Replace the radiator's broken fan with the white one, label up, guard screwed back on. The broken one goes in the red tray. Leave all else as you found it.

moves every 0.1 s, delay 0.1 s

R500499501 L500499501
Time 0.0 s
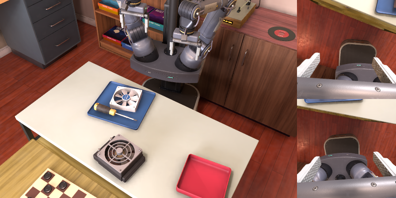C545 R485680544500600500406500534110e463653613 L543697512500600500406500534110e594654568

R500498501 L500498501
R500494501e500494500 L500494501e500494500
R500488501e500488500 L500488501e500488500
R500482501e500482500 L500482501e500482500
R500478501e500480499 L500478501e500480500
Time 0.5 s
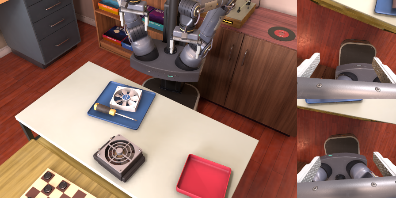C545 R485677544500600500406500534110e463651612 L543693512500600500406500534110e594652568

R500473501e501478498 L500473501e499478499
R500472501e501478498 L500472501e499478499
R501476501e501478499 L500476501e499478500
R501478501e500478500 L500478501e500478500
R500478501e500478500 L500478501e500478500
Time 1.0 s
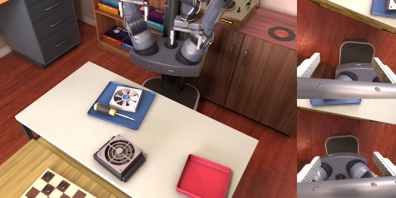C545 R485664544500600500406500534110e464640612 L542681511500600500406500534110e594641568

R500478501e500479500 L500477501e500479500
R500478501e500479500 L500478501e500479500
R500478501e500479500 L500478501e500479500
R500479501e499479500 L501479501e500479500
R500479501e499479500 L500478502e500479500
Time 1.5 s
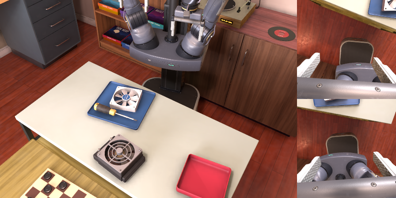C545 R485651544500600500406500534110e464626612 L543668511500600500406500534110e594627568

R500478501e500479500 L500478502e500479500
R500478502e500479500 L500478501e500479500
R501479502e500479500 L500479501e500479500
R500480501e500479501 L500480501e500479500
R500479501e500479500 L500479501e500479500
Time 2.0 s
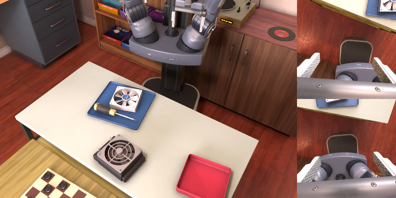C545 R485641544500600500406500534110e464615612 L542658512500600500406500534110e594616568

R500478501e500478500 L500478501e500478500
R500478501e500478500 L500478501e500478500
R500481501e499479501 L500481501e501479500
R500485501e498479502 L501484501e501479500
R500491502e499486502 L501491501e501487501
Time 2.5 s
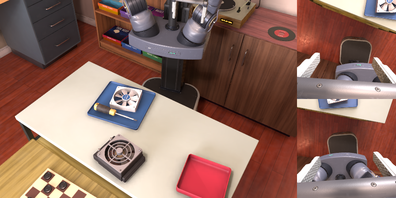C545 R485631544500600500406500534110e463606612 L542648511500600500406500534110e594607568

hold
hold
hold
hold
hold
B501503499
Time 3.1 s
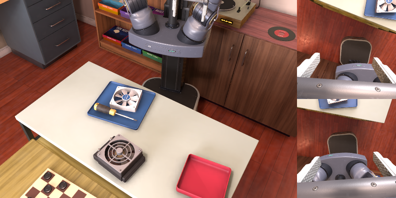C545 R485630544500600500406500534110e463603613 L543647511500600500406500534110e594604568

B503508498
L501499501 B507515497
B510522496
B513529495
B515535493
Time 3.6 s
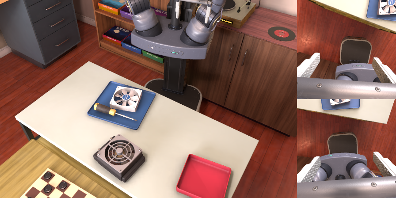C545 R490630539500600500406500535110e470603607 L548647505500600500406500535110e600604561

B518540492
B521546490
B523552489
B525556489
B526559489
